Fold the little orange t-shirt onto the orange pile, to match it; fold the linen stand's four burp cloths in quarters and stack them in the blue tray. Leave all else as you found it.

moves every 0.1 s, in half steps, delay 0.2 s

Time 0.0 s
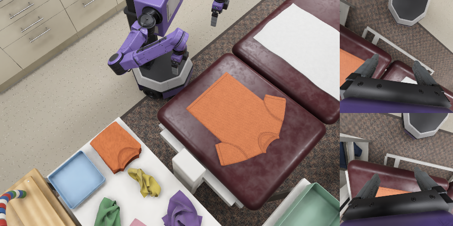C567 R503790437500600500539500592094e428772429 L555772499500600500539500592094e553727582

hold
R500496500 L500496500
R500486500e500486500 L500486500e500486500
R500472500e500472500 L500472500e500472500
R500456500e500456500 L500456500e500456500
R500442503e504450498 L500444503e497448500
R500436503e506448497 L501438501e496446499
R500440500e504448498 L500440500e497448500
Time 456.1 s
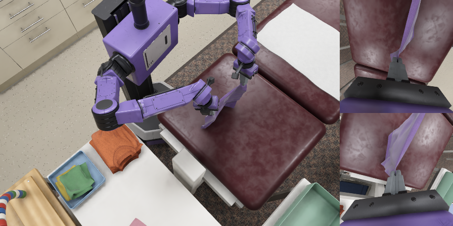C567 R539764358533594504593469481003e441705331 L578764393514598485433521571002e575734482

hold
hold
hold
hold
hold
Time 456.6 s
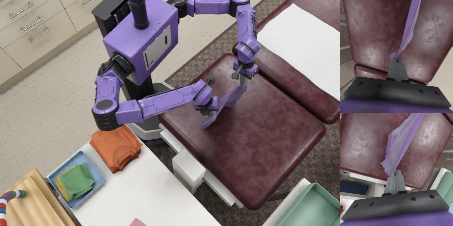C567 R539764358533594504593469481003e441705331 L578764393514598485433521571002e575734482

hold
hold
hold
hold
R490496504 L493496510499488507500
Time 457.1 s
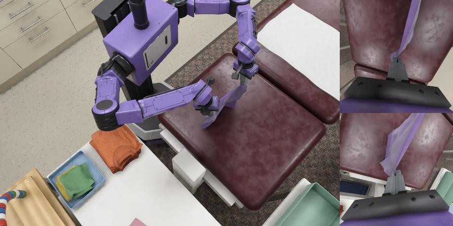C567 R539764358533594504593469481003e441705331 L578764393514598485433521571002e575734482

R482490513500498503500 L485490519496476513500
R475484520502498504500 L478486526495466517500
R474482525503500506500 L477484527496464518500
R472482523 L478484529496464518500
R474484522504500504500 L477482527495464520500
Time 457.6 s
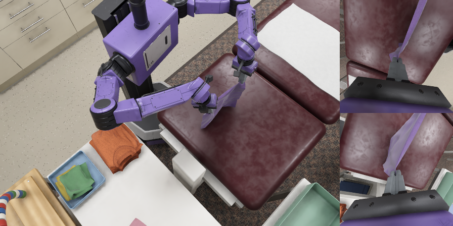C567 R536761361531595505593470481003e439703332 L574762397508598484421516559002e576735485

R474484522504498504500e486498500 L478484529495464520500
R472482523503498506500e489498500 L478482529496464521500
R472484523503498506500 L479482527496464521500
R472482523 L479482527496462521500
R474484522503498506500 L479484527495462520500
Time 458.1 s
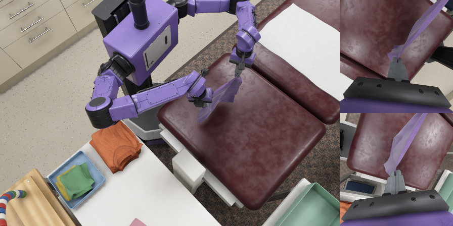C567 R531757366529595507594473480004e436702332 L569757403498598481407505537002e576737489

R472482520 L479482527496462518500
R472484520503498506500 L479482527496462518500
R474484519 L481482526496464518500
R479490513502498504500 L489488520497474514500
hold
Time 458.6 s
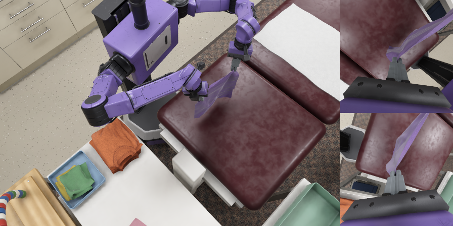C567 R526753372527596510595475479004e433700333 L564754408490597476401492512002e576741494

hold
hold
hold
hold
hold
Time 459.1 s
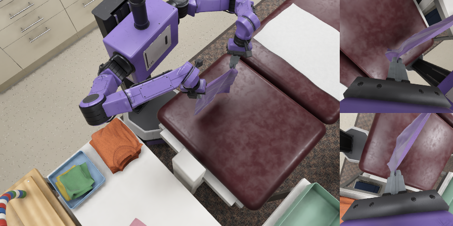C567 R524752373526596511595476480003e433699334 L563753409488596475401489507002e576742495

hold
hold
hold
hold
hold
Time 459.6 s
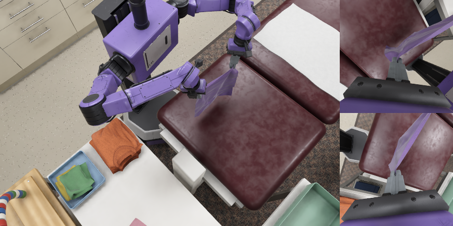C567 R524752373526596511595476480003e433699334 L563753409488596475401489507002e576742495

hold
hold
hold
hold
hold
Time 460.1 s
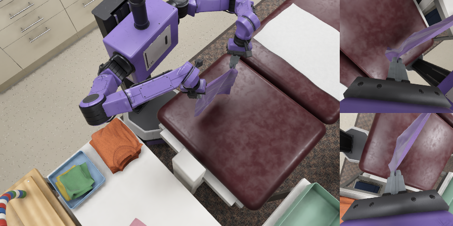C567 R524752373526596511595476480003e433699334 L563753409488596475401489507002e576742495

hold
hold
hold
hold
hold
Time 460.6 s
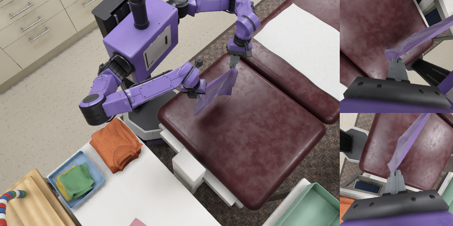C567 R524752373526596511595476480003e433699334 L563753409488596475401489507002e576742495

hold
hold
hold
hold
hold
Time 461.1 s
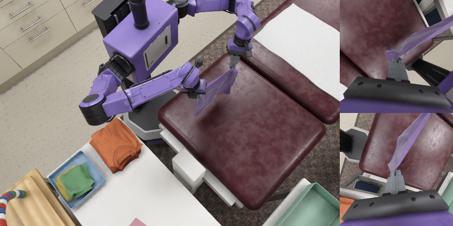C567 R524752373526596511595476480003e433699334 L563753409488596475401489507002e576742495

hold
hold
hold
hold
hold
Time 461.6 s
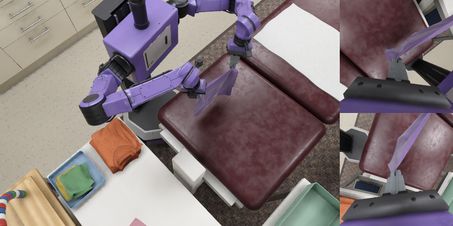C567 R524752373526596511595476480003e433699334 L563753409488596475401489507002e576742495

hold
hold
hold
R500502494 L506500497
R514502480497500500500 L519500483500508494500
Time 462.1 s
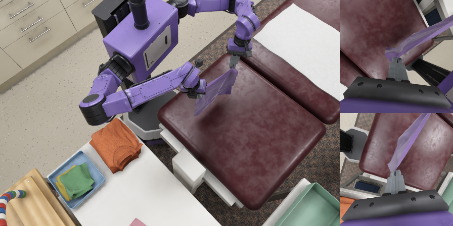C567 R524752373526596511595476480003e433699334 L563753409488596475401489507002e576742495

R530502463e518508495 L536500465498520487500e501488470
R544502448496500499500e527510495 L548500452498530482500
R550500442494498497500e530512495 L554500446498532482500
R550500442 L554498446498534482500
R550498445494498494500 L553496448497534480500
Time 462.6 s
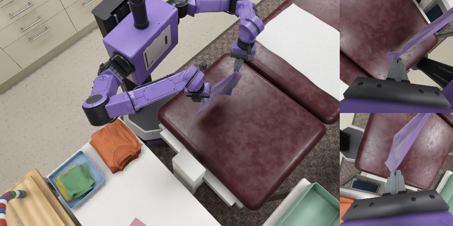C567 R531752366527596509595475480003e436700333 L570752402492597476402497522002e576739490

R550498445494500494500 L553496448497534480500
R551498444494500494500 L554500446497532480500
R555502439493500496500e537512499 L557502441498530479500
R559504435491500495500e538516498 L561504436498528479500
R562506432491498492500 L564504434498528479500
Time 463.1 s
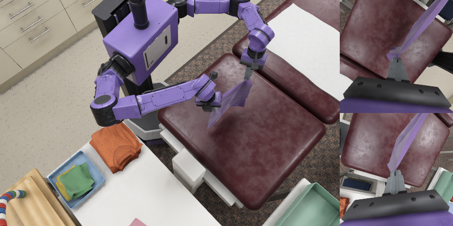C567 R541751354530595506594471481003e443702333 L581752391499597476411510545002e575733480

R564506431490498490500 L564504434497528477500
R564506431490500490500 L564504434498528476500
R564506431490500490500e541520503 L564504434498526476500
R565504432490500490500e545522505 L564506434498526476500
R558508436491500492500e543524505 L559508438498524479500
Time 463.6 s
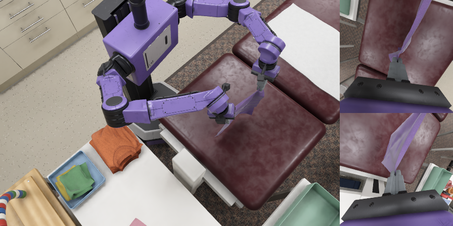C567 R555752340536593500592465483003e451705334 L594752377508596474424523561002e571729468

R529518467496500496500 L530518468501518487500
R496532502501498501500 L497530503504510496500
R471540528504498504500 L471540530506504503500
R460542542507500507500 L460542545507502507500
R450538552509500508500 L452540553510500510500
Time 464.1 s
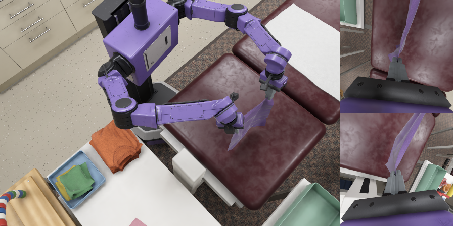C567 R559757335537593499592463484003e455708333 L599756372513596474434528570002e569729463

R443536559512500511500e470500488 L443538559513500512500e521526550
R438532565512500514500e470502488 L435534565514500514500
R438528565512500514500 L436530564513500512500
R456518546 L454520548510500510500
R476510525
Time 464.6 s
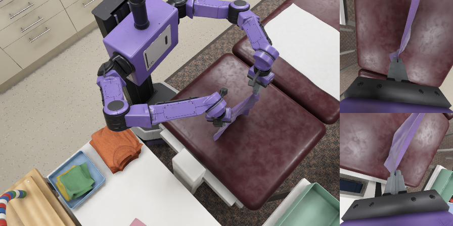C567 R548764347530595506594471481003e448708331 L587764384506598481433518572002e574735474

hold
hold
R499500499501500501500
hold
hold
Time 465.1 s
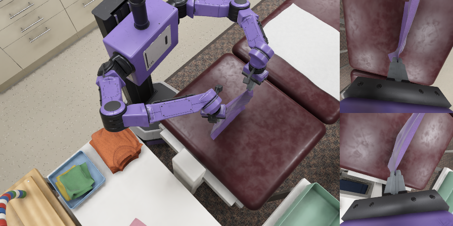C567 R545765350528596507595474480003e447707331 L584765387503599484432514572002e574735476

hold
hold
hold
R500500500
hold
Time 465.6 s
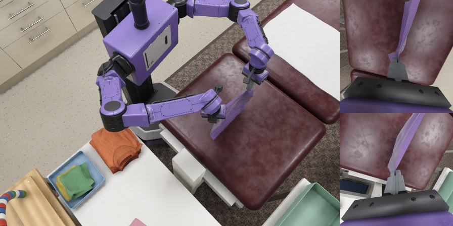C567 R545765350528596508595474480003e447707331 L584765387503599484432514572002e574735476

hold
hold
hold
R485508516503500503500 L485508516504500501500
R470516532506500506500 L470518532507500504500
R457524545507500507500 L457524545509500505500
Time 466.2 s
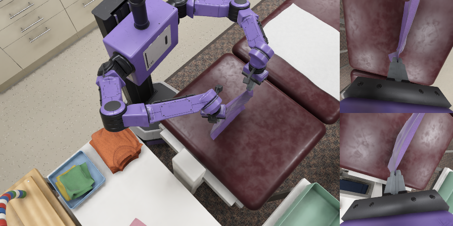C567 R545765350528596508595474480003e447707331 L584765387503599484432514572002e574735477

R454526548509500508500e480506492 L453528549510500507500
R453536549509500508500e483512489 L453536552511500508500
R452548551510500510500 L452548551513500510500
R450556552510498510500 L452554551513500510500
R449558553512500511500 L450558552513500510500
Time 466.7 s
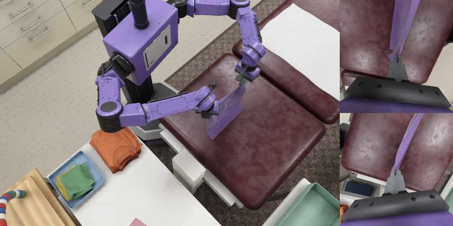C567 R536771360523596513596480479003e443709329 L575771397499600490432507573002e576738484

R449556553510500510500 L449558553511500508500
R449556553510500510500e494518492 L449558553511500508500e499536533
R450554552510500510500e496520490 L450554552513500507500
R452552551512500511500e500522492 L452550551513500507500
R452550548510500510500 L453548549516502507500
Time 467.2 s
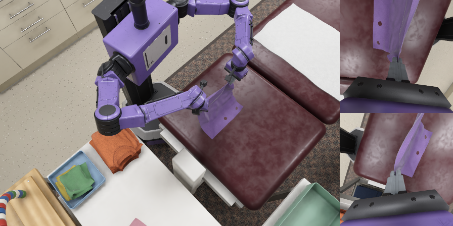C567 R525784371516597520597488478003e441712328 L565784408494600499431496573002e576745491

R453548549510500510500 L453550549516502507500
R453548549510500510500 L453548549516502507500
R456544546510500510500 L454546548514500505500
R468532533e503516494 L468530533
Re501512496 L483516517
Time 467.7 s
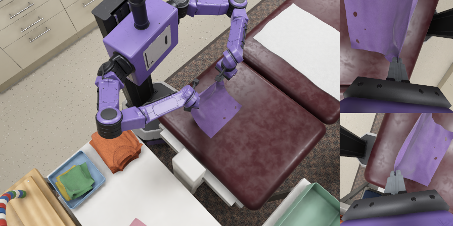C567 R515794382509596527597497477003e442714327 L555794419489599510432486572002e576750496

hold
hold
hold
hold
hold
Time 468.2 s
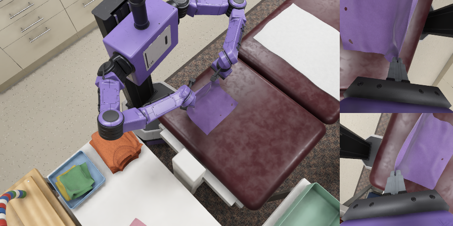C567 R512797385507595530597500477003e442716326 L552797422488599512432483572002e576750497

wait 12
R501498499 L501498499
R510492490501500501500 L511492491501500501500
R521484481503500503500 L522484483503500503500
R529480475504500504500 L532480475504500504500
R533482471506500506500 L535480472506500506500
R537496467507500507500 L539496468507500507500
R539514462509500508500 L540514464509500508500
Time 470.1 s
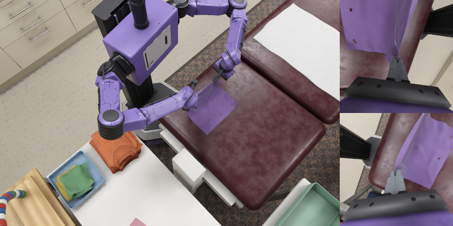C567 R516795382506595531597502477003e443716326 L555795419487598514433480571002e576748493

R540528458510500510500e531532496 L542528459510500510500
R540534455510500510500e535538498 L541532457510500510500
R541534454510500510500 L541532457510500510500
R541532457510500510500 L540532458510500510500
R537534461512500511500 L537534461510500510500
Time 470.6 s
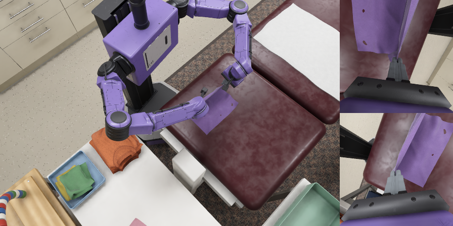C567 R524798373499593538597510478003e450721326 L564798411480596521434471569002e575747482

R533536465512500511500 L535536464510500510500
R532538467510500510500 L533538465510500510500
R530538468510500510500 L532538467510500510500
R530540468510500510500 L530540468510500510500
R530540468510500510500e540550513 L530540468510500510500
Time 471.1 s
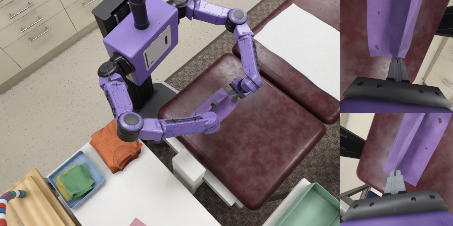C567 R532806365492589546596519479003e459728328 L572806402472591529437460566002e572748467

R530544468510500510500e541552517 L530544468509500508500
R528544471509500508500 L528544471507500507500
R518534481 L518534481
R508518491
L501506499501502499500
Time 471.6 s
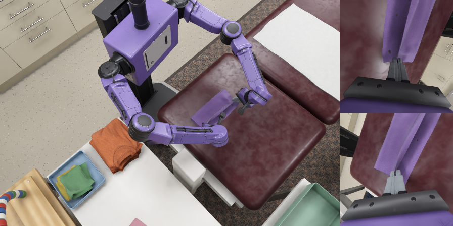C567 R538815359486584552594528481003e469738332 L578815396466587535440451563002e562751450

hold
L500500500
hold
hold
hold
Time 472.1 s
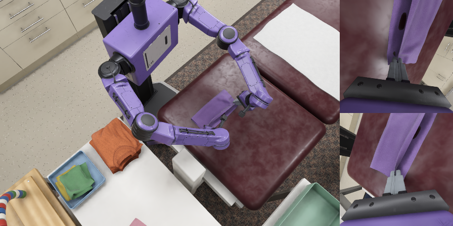C567 R539816358486584553594528481003e469739332 L579816395466587536441450563002e561751449

R501500499500500500507 L500500500500500500510
R503500497499500499515 L501500499499500499516
L503500497
R504500496497500497500 L504502496497500497517
R511500488490500490500 L511502488491500492500
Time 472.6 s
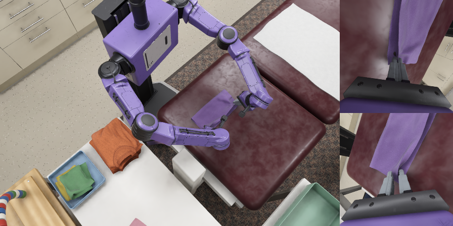C567 R539816358486584552594528481018e469738332 L579816395467587536440451564002e561751449

R519500480483500483500 L518502481483500483518
R525500474477500478500 L524500475477500478500
R525494474475500476512 L526492475473498477510
R521462475473500474500 L526462478471498475500
R514434477473498474512e457446484 L524430487473500474500e537480568
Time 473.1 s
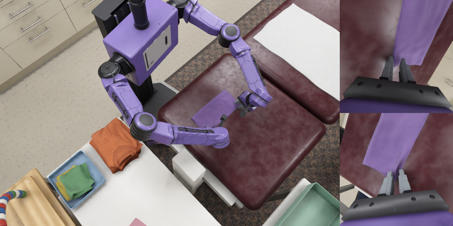C567 R543816354496591542597515478020e467735331 L583817391477594525436466568030e565751454

R498432490475486479500 L516422518478498479500
R483452503479474488500 L507434551486496486500
R475474512481464493500 L504450573490496490500
R473482513483462498505 L503456581493496493500
R473484513482460499500 L502458582494496494500
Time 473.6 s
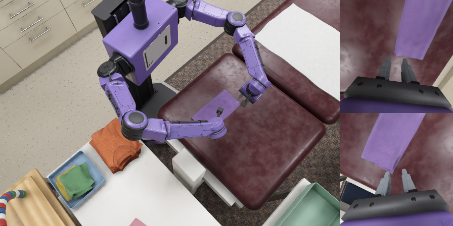C567 R542806352505597525599498489032e461726329 L586803396491599510431486571030e573747472

R471482513482460499500e493482502 L499456582494494494500
R471482513482460499500e489484500 L499456585494494494500
R471482513483460498504 L499458585496494496500
R472484515483460498500 L500458583496496496500
R472482515483460498500 L500458583496496496500
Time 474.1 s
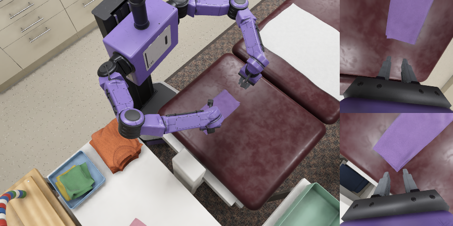C567 R536802355501599513598497519041e458721329 L586794413496600504428494569030e576744494

R473484513482460499500 L500458583496496493500
R475484512483462500500e492486500 L499460588497494494500
R480492512489468500500 L494468599497494497500
R487498510494476500500 L488478613500494500500
R493506510497480500500 L484486623501496501500
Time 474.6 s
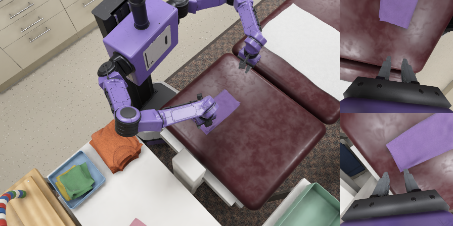C567 R531799357500600501589500547041e456718329 L587785432501600500425501566030e573741514

R496508510500482500500 L482488629501494501500
R496508510500482500500 L482490629
R496508507500482500500 L480490631501494501500
R496508507500482500500 L482490629503494503500
R496510507500484500500 L482490629503494503500
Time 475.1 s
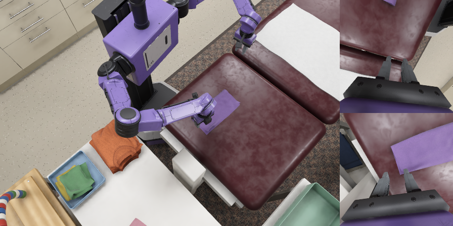C567 R530800359500600500581500559041e456719329 L583782458501600499423502563030e559739539

R496508510500484500500 L482490629503494503500
R496508507500484500500 L482490623e391498573
R497504506500488500500e500510497 L485494588501496501500e422494547
L491496547
L497500514
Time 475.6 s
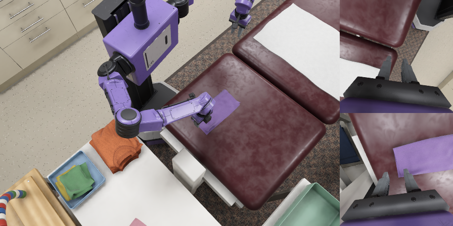C567 R529802361500600500573500568041e456720329 L580780484501600499420502560030e538739556

R501502499
hold
hold
hold
R503528506
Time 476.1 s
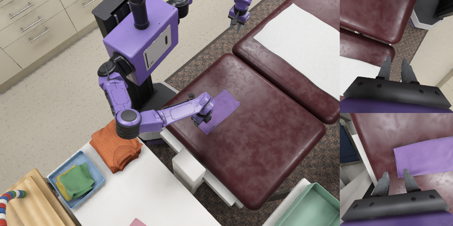C567 R529802361500600500573500569041e456721329 L580780486501600500420501560030e537739557

R506558511501500499497
R507582518e528540502
R507582518503500497500e524542501
R506558514e518534501
hold
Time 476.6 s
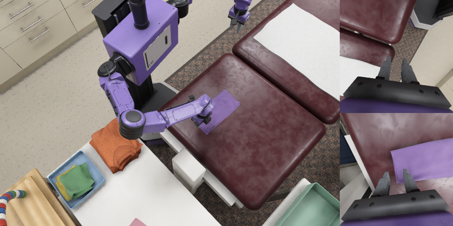C567 R530814364500600501573500569038e460726329 L580780486501600500420500560030e537739557

hold
hold
hold
R500512500
R500522500
R501520501
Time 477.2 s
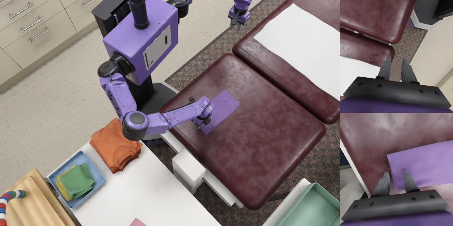C567 R530817365501600501573498568038e462728329 L580780486501600500420500560030e537738557

R503510503500500500495
R504504504
R504504504500500500494
R504504504
R504504504500500500494
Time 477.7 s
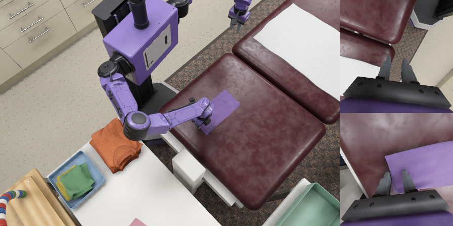C567 R531820365501600501573498569028e463729330 L579780486501600500420501560030e537738557

R504504504
R503504506499500501495
R503504506
R503504506500500500495
R504504504
